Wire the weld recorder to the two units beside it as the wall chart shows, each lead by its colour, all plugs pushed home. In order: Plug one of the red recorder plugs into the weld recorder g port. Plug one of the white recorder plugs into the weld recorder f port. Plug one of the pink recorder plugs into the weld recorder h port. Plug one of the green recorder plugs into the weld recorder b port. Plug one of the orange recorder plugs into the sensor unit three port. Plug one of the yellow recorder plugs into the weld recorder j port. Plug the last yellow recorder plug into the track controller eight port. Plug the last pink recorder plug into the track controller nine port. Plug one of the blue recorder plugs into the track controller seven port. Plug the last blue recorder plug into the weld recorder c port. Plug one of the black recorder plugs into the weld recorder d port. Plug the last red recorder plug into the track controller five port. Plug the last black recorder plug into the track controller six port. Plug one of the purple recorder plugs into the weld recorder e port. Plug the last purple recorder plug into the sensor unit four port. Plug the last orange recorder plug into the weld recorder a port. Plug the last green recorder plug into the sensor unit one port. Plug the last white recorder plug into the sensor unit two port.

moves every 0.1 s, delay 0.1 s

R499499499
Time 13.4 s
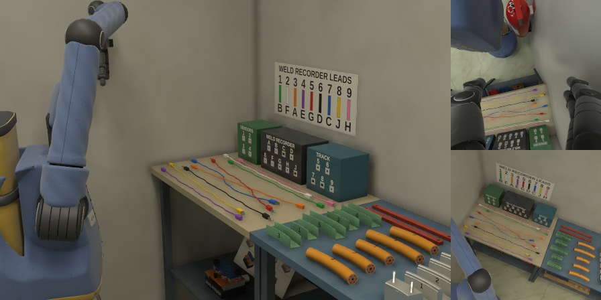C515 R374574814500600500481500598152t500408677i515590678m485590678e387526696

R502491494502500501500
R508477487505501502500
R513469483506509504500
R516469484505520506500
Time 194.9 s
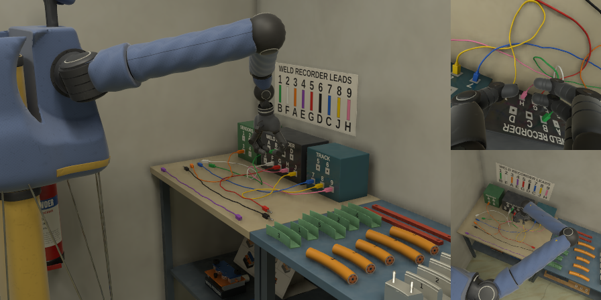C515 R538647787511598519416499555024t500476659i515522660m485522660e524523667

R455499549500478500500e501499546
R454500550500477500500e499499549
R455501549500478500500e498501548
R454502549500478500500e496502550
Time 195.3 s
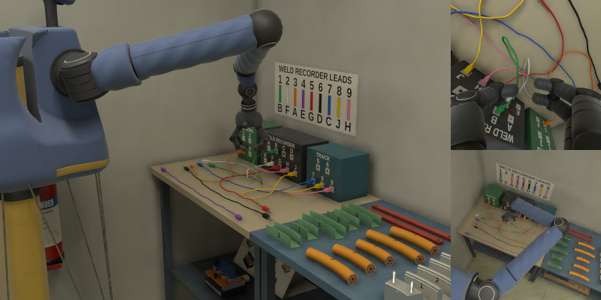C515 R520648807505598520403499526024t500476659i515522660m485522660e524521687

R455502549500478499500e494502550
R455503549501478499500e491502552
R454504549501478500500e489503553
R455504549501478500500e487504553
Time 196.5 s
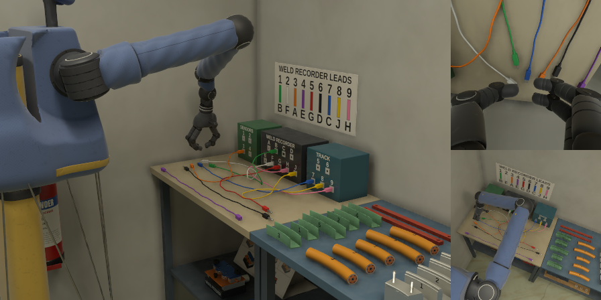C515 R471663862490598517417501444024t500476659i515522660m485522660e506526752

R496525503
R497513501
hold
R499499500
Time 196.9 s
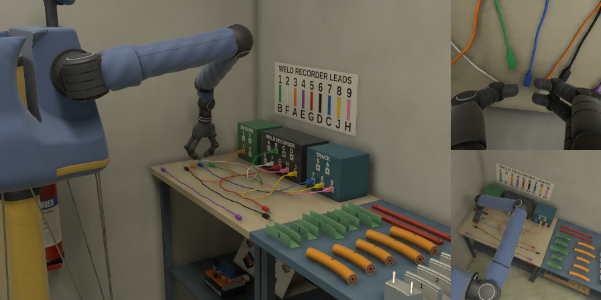C515 R470672863490598518417501445024t500476659i515522660m485522660e505534756

hold
hold
hold
R502501492500505500500
R506503482500509500500
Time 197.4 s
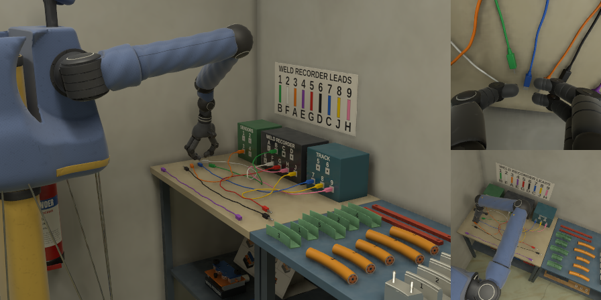C515 R470672863490598518417502445024t500476659i515522660m485522660e506534756

R509505474500513500500
R510507473500514500500e512507480
R508512479499511500500e509510486
R503515489499507500500e505512494
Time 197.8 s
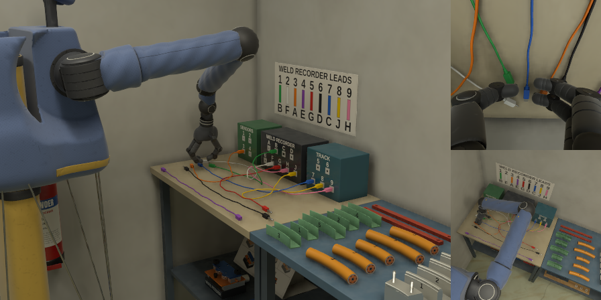C515 R474674854493598520409502459024t500476659i515522660m485522660e511536747

R498513500
R494508508
R493503513
R492501514
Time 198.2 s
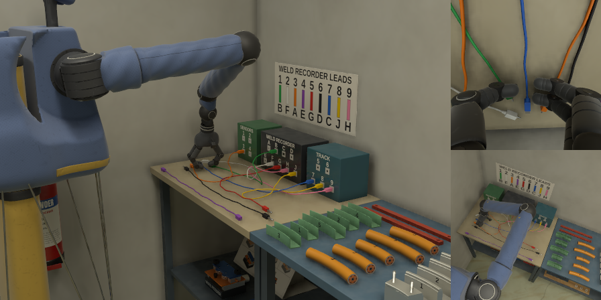C515 R474680853494598520406501465024t500476659i515522660m485522660e511540747

R491500514
R491501515
R492501515
R492501514
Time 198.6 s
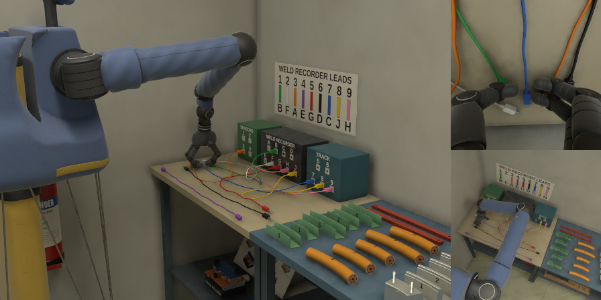C515 R471680858494598520406502465023t500477658i515522660m485522660e508541752

hold
R497501503t500498501
R499501500t500498502
hold
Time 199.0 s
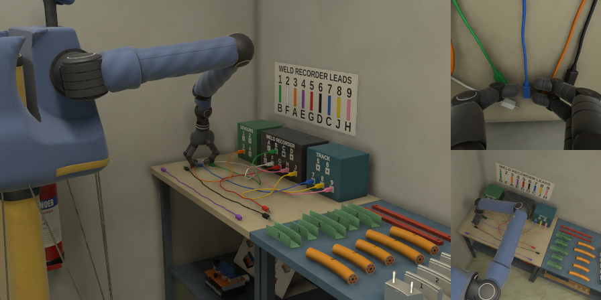C515 R469680862495598520406502465022t500477658i515522660m485522660e507542755

R499502500t500498502
R499504500500499500500
R499506499t500502501i500496500m500496500
R499507499t500504501i500495500m500495500
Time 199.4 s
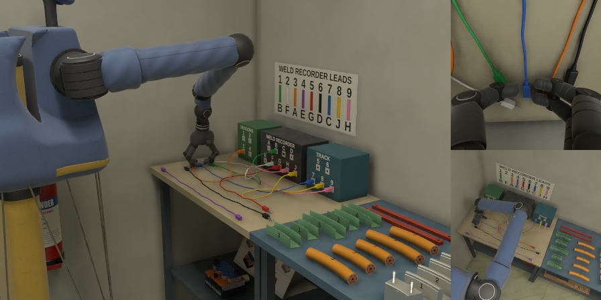C515 R469680862495598520406502465022t500477658i515522660m485522660e507542756

Ri500495500m500495500
Rt500502502i500495500m500495500
Rt500502502i500495500m500495500
R498505500499499502500i500495500m500495500
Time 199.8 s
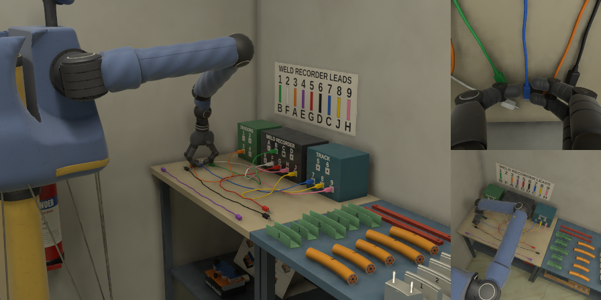C515 R470680862496598521406503465012t500482657i515517660m485517660e507543756

Rt500502502i500495500m500495500
Rt500498501i500495500m500500499
R498505499i500495500
Rt500499501i500500499m500499500
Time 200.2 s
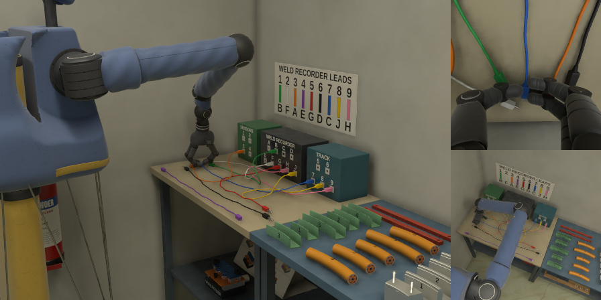C515 R469680862495598521407503464006t500484657i515511660m485514660e507543756

Rt500502500i500499498m500497499
hold
Rt500502501
hold
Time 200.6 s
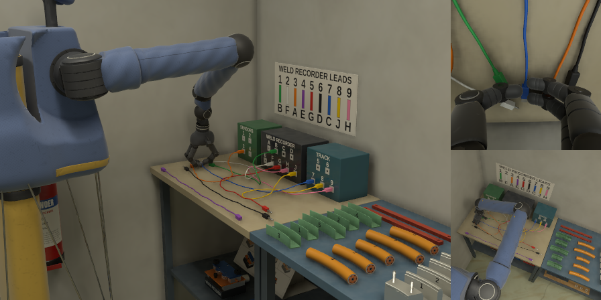C515 R469681862495598520407503464006t500483656i515511659m485513660e507543756

Rm500497499
R498503500
R499495501
R501488504e498493502
R506485511t500502500i500498500m500496499
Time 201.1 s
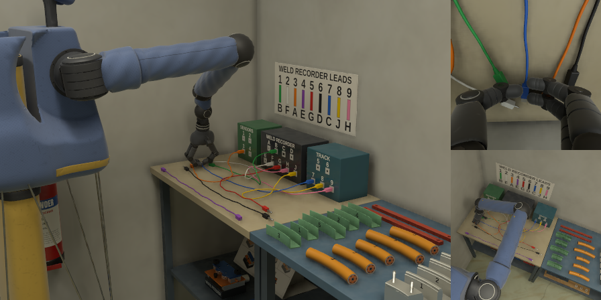C515 R469680863494598520407502464006t500484658i515510659m485513660e507543756

R510489516t500503499i500498500m500496498
R510499517t500504499i500498500m500495498
R508508513t500505498i500497499
R505513508m500494497
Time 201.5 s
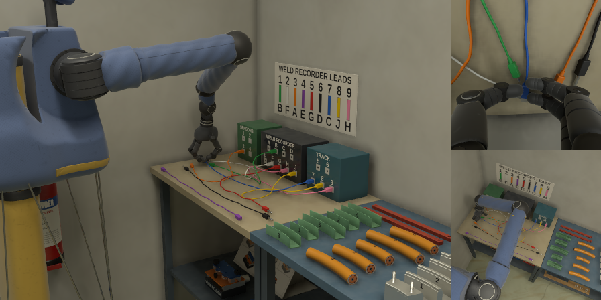C515 R473677869494598520407501464004t500484659i515508659m485513661e505541758

R502514504t500504498m500495498
R500509501t500501499i500501500m500498499
Rt500499500i500502500m500500501
Rt500498500i500504500m500502501
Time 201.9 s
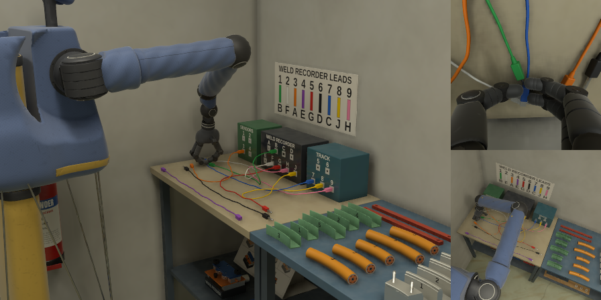C515 R475680870494598520407501464004t500484658i515507658m485514659e504544760

Rt500496500i500506501m500503501
R498502501t500495500i500507502m500504500
Rt500495500i500514504m500505500
Rt500498501i500516506
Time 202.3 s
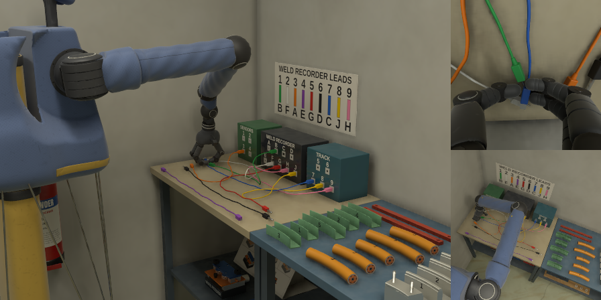C515 R475682870494598520407501464012t500479658i515509655m485518660e504545760

Ri500516506m500502500
Rt500501500i500507503
hold
Ri500503503
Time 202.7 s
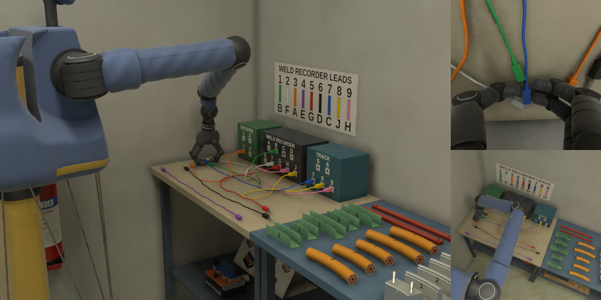C515 R475682870494598520407501464020t500478659i515521659m485520660e504545760

Rt500505500i500500502m500495500
Ri500497501
Ri500496501m500495500
Rt500503500i500496501m500494500
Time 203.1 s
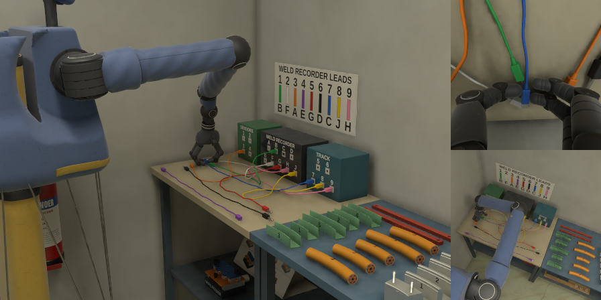C515 R475682870494598520407501464013t500482659i515519659m485517661e504545760

Rt500498500i500496501m500500499
Ri500496501m500501499
Ri500496501
Ri500496501
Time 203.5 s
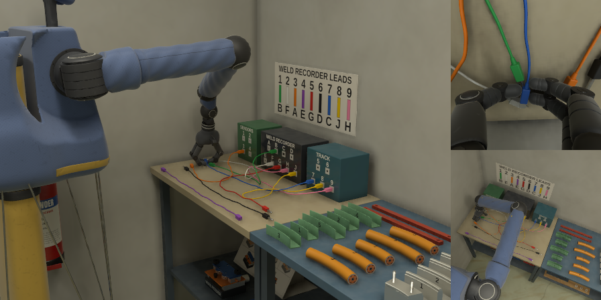C515 R475682870494598520407501464011t500481659i515514659m485516660e504545760

Ri500496501
Ri500496501
Ri500500501
Rt500507497i500498499m500495498
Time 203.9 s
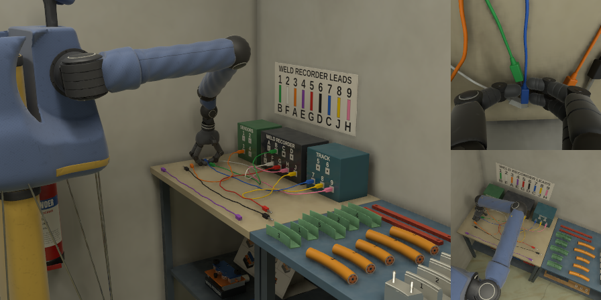C515 R475682870494598520407501464010t500480659i515509659m485516660e504545760

Rt500514493i500493496m500490495
Rt500518490i500488494m500486493
hold
Ri500488494
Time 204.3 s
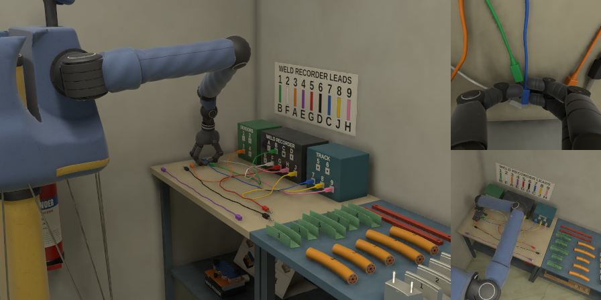C515 R475682870494598520407501464006t500484658i515510659m485515659e504545760

Rt500516491m500486494
Ri500487494
Rm500486493
hold
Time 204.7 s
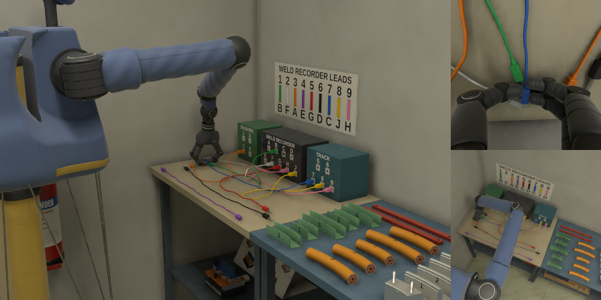C515 R475682870494598520407501464005t500484658i515510659m485515660e504545760

Rt500509494i500495496m500493495
R499499500t500496499i500509500m500505499
Rt500486500i500517501m500513500
Rt500484501i500519502m500515501
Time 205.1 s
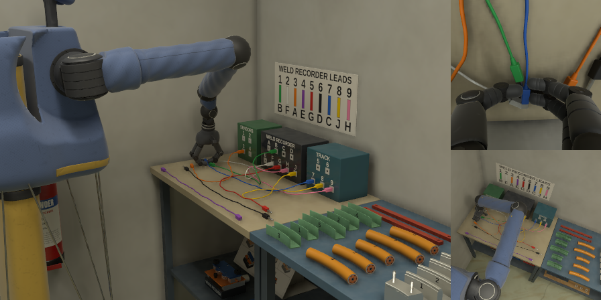C515 R475682870494598520407501464010t500483657i515513658m485517659e504545760

Ri500518502
Ri500514501m500505500
Rt500499501i500511501m500501500
Rt500501500
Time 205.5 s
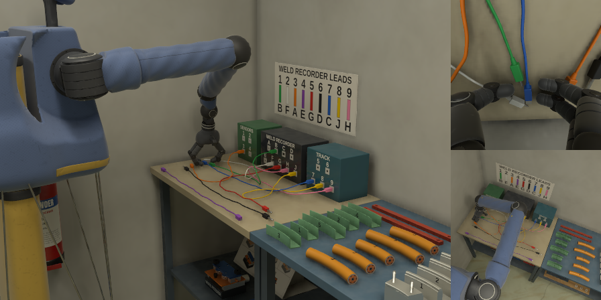C515 R475681870494598520407501464040t500468659i515532659m485530660e504544760

Rt500501500i500504502
R498499500i500502502
R498492500i500501502
R499485500i500500502
R499479500i500496500e500487498
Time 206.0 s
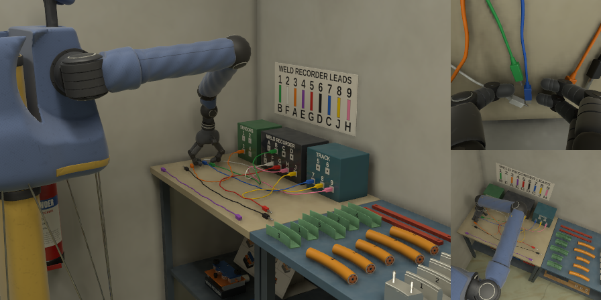C515 R475681870494598520407501464041t500469659i515535660m485530660e504544760

R499478500i500495500e499486499
R499479500i500496499
R499482500
R499488501
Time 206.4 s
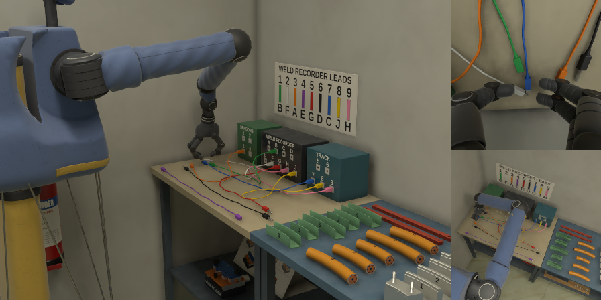C515 R475672870494598520407502464039t500469659i515531661m485530660e504538759

Ri500499500
hold
hold
hold
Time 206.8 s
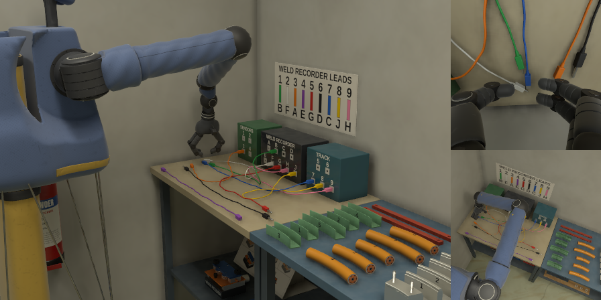C515 R475670870494598520407501464039t500469659i515530660m485530660e504536758

hold
R499500500500497500500t500505500i500495500m500495500
R499501500500493500500
R499503500500489500500i500495500m500495500
R498504500500487499500t500503500i500496500m500496500
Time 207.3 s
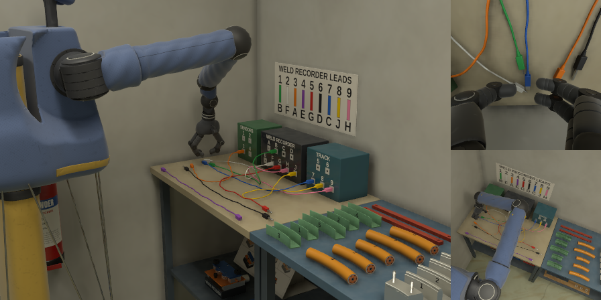C515 R475670870492598519409501458030t500473659i515526660m485526660e504536758

R498504500500489499500i500497500m500497500
R498502499500492500500t500502500
Rt500502498i500497499m500497499
R499499500t500501500i500499500m500499500
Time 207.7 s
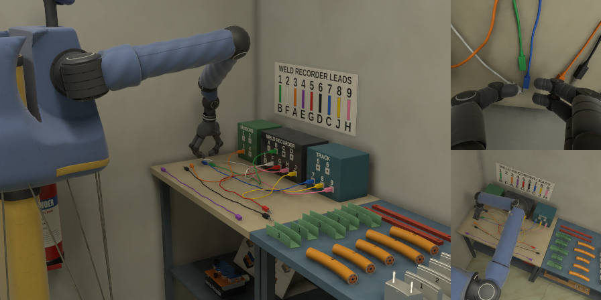C515 R475672870490598518416501445025t500475659i515523660m485522660e503536759

Rt500502499i500497499m500497499
Rt500500501i500501501m500501501
R499499501500499500500
hold
R498503500
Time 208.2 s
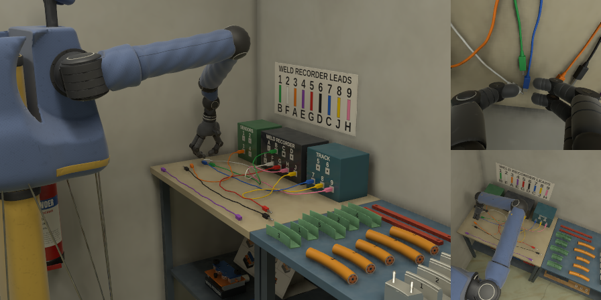C515 R475672870490598518417501445023t500477659i515522660m485521660e503536759

R497510500500501499500
R497515500e498510505
R497515501
R498513501
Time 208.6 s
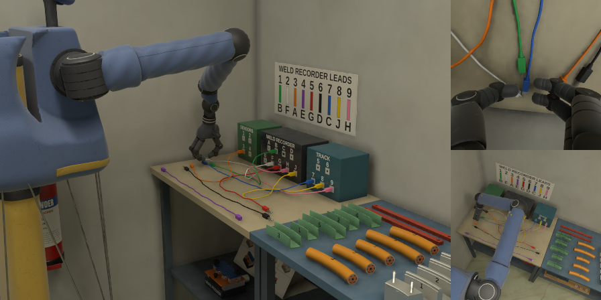C515 R474676870490598518416502445023t500476659i515522660m485522660e503538761

R498512500501500500500
R499508499
R499503499
hold
